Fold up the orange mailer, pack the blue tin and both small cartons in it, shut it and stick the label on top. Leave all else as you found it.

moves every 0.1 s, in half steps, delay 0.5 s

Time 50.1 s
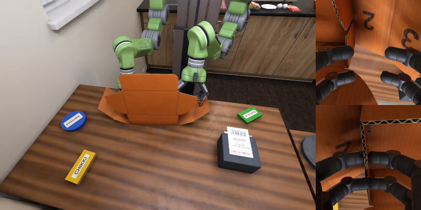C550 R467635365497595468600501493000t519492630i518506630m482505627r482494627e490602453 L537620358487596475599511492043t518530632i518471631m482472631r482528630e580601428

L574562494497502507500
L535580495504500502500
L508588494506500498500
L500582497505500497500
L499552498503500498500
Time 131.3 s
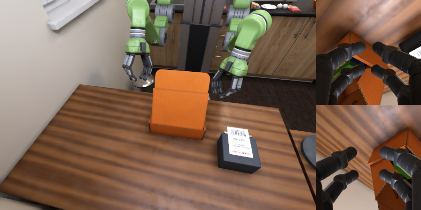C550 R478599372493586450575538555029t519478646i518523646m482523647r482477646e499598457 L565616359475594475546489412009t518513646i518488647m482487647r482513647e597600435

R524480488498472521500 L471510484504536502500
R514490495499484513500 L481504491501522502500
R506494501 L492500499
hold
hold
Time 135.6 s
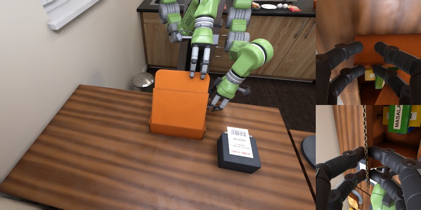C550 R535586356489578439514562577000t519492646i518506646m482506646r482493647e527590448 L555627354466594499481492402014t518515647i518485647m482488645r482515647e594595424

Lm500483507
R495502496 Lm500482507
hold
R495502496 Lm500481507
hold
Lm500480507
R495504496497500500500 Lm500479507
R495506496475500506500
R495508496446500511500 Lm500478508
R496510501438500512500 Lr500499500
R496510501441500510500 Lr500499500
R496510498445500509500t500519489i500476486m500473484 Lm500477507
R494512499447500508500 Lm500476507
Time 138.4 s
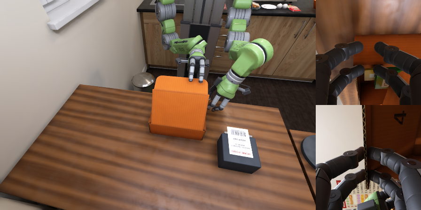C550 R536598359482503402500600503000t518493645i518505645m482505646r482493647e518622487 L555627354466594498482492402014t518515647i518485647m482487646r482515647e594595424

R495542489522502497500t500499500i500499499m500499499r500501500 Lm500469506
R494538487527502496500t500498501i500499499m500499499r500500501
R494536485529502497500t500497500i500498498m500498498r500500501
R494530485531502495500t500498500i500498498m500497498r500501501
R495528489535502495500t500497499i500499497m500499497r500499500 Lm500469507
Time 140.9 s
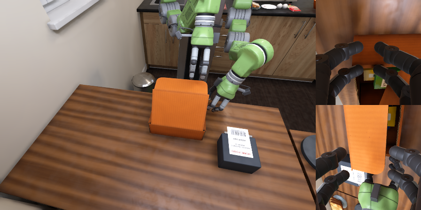C550 R536587359493592460516540590056t518464646i518536646m482536646r482464646e527579442 L555627353466594499482492402014t518515647i518485647m482486645r482515647e594594424

R498534504 Lm500475507
R498542504 Lm500475507
R498544501
R499548498i500500501m500500501
R498550497
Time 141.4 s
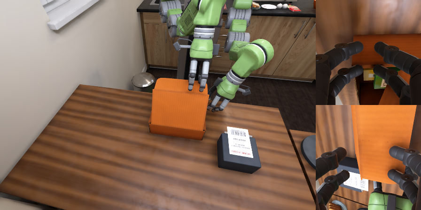C550 R534593350494593465517536592056t518464646i518536646m482536646r482464646e526578435 L555627353466594499482492402014t518515647i518485647m482485646r482515647e594594424

R498554494i500500501
R497554492m500499500 Lm500475507
R497548492
R497538492i500499500
R498530497496500501500
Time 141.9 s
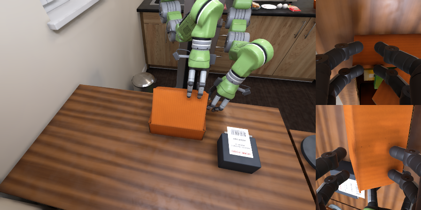C550 R534604351494593465517536592056t518464646i518536646m482537647r482464646e525585438 L555627354466594499482492402014t518515647i518485647m482486645r482515647e594594424

R500524503491500501500m500498500
R500522507491500501500
R501518509
R501518509i500498499
R500518510503500500500
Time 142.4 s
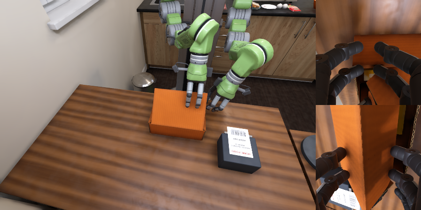C550 R534615349494593465517536592057t518464646i518537647m482537647r482464646e525590440 L555627354466594499482492402014t518515647i518485647m482486645r482515647e594594424

R501518519500500500500t500505500i500493499m500493499r500507500
R502520528t500507499i500490499m500490498r500510499
R504522527509500499500i500491499 Lm500476507
R502518520524500496500i500495499m500494499
R502516513530500494500m500497500 L499522506
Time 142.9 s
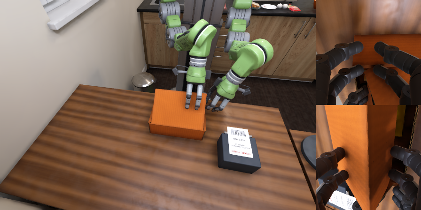C550 R534619352493591460516541590059t518462646i518537647m482537647r482462646e524595444 L555627354467594499482492402014t518515647i518485647m482486645r482515647e594594424

R501518509528500495500t500502500i500499500m500499500r500506499 L499514506
R501522509519500496500r500504500 L501504504
R501520509513500498500i500502500m500502500r500502500 L505494507
R500520510509500499500t500496501i500507501m500508501r500497501 L512484506
R500516507507500500500m500508501 L516476506m500484503
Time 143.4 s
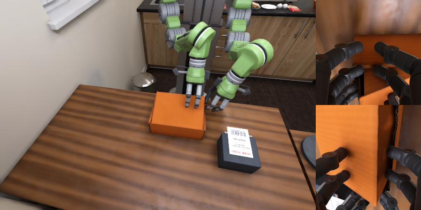C550 R535623357494595468517532593047t518467646i518530646m482530646r482465646e524595444 L555627354467594499482492402014t518515647i518485647m482486645r482515647e594594424

R500510503504500499500i500504501m500504501 L513478501m500510497
R500508503 Lm500519495
Lm500518495
Rr500501501 Lm500510497
hold
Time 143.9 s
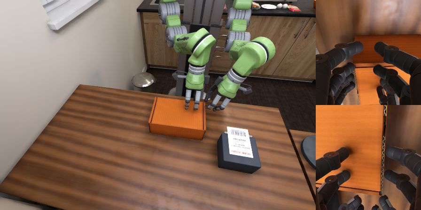C550 R536628359497598482518519597052t518466646i518534646m482534646r482464646e524592442 L557624353468595499482493402014t518515647i518485647m482465652r482515647e595592424

Rr500501501
R500506503 L501498502
R500480503 L510490500
R497450507r500502501 L523480498t500502500i500498500m500499500r500502500
R478448518 L532480497493498500500t500503500i500497500m500498500r500503500
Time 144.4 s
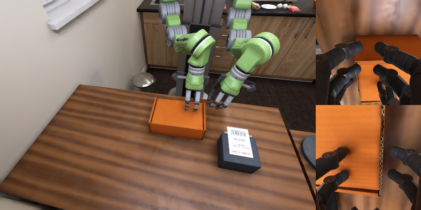C550 R536628359497598482518518597056t518464647i518536647m482536647r482463646e524592441 L558622353469595499482493402014t518515647i518485647m482484647r482515647e595591424

R453474538504500499500r500501500 L535484497484498499500
R425494560506500498500 L534492496475496496500m500498500
R407498573506500498500r500499500 L531496493467494494500
R401504575506500501500e471512532 L529502489462494495500e512540548
R406508568506500501500 L528504485461494493500
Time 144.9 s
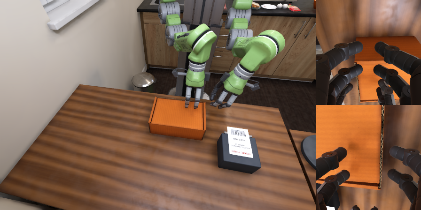C550 R534621360497598483518517597056t518464647i518536647m482536647r482464647e523589441 L562620352468595497482491402017t518517647i518484647m482484647r482517647e597590424

R413514564506500498500 L528506480461494493500
R414520565507500500500 L526508477462494495500
R416524564507500500500 L523510474462494495500
R416530564507500500500 L519512472462494495500
R414534563507500500500 L512514472464496494500
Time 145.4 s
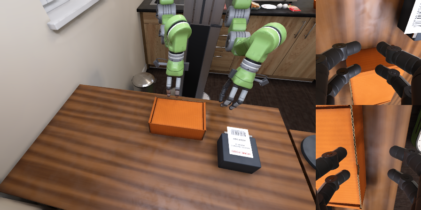C550 R513621376498599487518513598056t518464647i518536647m482536647r482464647e513594453 L571619349473591469486465408020t518518647i518482647m482482647r482518647e600599434

R416538561506500501500 L508516473465496495500
R423538557506500501500 L506516474468496496500
R430538554506500501500 L504516475473496497500
R442532543 L502514479478496496500
R455528534503500500500 L500514483483496497500
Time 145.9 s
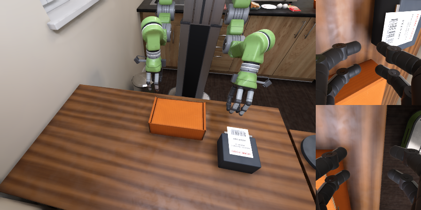C550 R491628393500600493518507598056t518464647i518536647m482536647r482464647e506597466 L577621340479577440487437423020t518518647i518482647m482482647r482518647e602609445

R475514520503500500500 L500508490489498498500
R492506510 L500502497
hold
hold
hold
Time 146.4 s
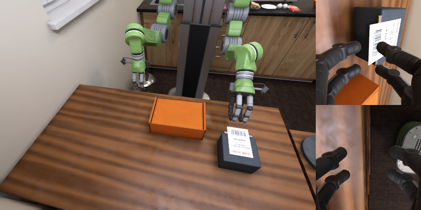C550 R474637405500600496518504598056t518464647i518536647m482536647r482464647e502602474 L577625334484563424487422438020t518518647i518482647m482482647r482518647e602614451

hold
R501498502
R502496503
Re506462515
R502498503
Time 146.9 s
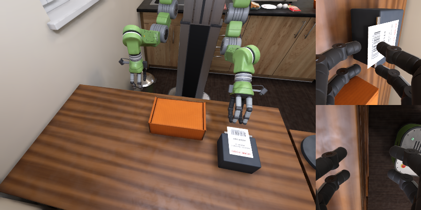C550 R473637406500600497518503598056t518464647i518536647m482536647r482464647e502602474 L577625333484562423487421440020t518518647i518482647m482482647r482518647e602614452

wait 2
L499508491
L497516478
L495516469
L495508465
L495502469
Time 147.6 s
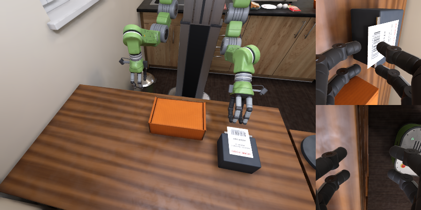C550 R474637406500600497518503598056t518464647i518536647m482536647r482464647e502602475 L577625333484562423487421440020t518518647i518482647m482482647r482518647e602614452

L496500476
L496498488
hold
hold
Lt500497500i500503500m500504500r500497500
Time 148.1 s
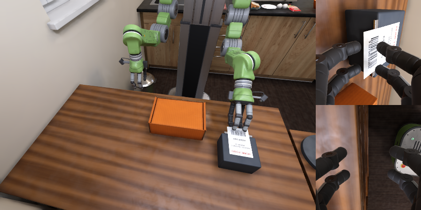C550 R474637406500600497518503598056t518464647i518536647m482536647r482464647e502602475 L576628325484562423487421440020t518518647i518482647m482482647r482518647e601613446

L501500502t500494500i500505500m500506500r500495500
Li500505500m500506500r500495500
Lt500494500i500505500m500506500r500495500
Lt500494500i500505500m500506500r500495500
Lt500494500i500505500m500506500r500495500
Lt500495500i500505500m500506500r500494500
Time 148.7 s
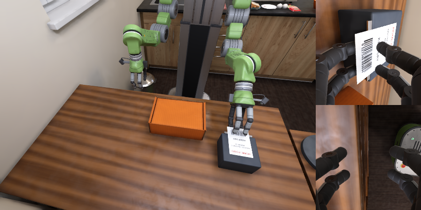C550 R474637406500600497518503598056t518464647i518536647m482536647r482464647e502602475 L575628323484562423487421440017t518516647i518484647m482484647r482517647e601613444

Lt500499500i500505500r500494500
Lt500497498i500504498m500504497r500497498
Lt500493496i500508496m500509495r500493496
Lt500489495i500511494m500514493r500488494
Li500511494r500487494
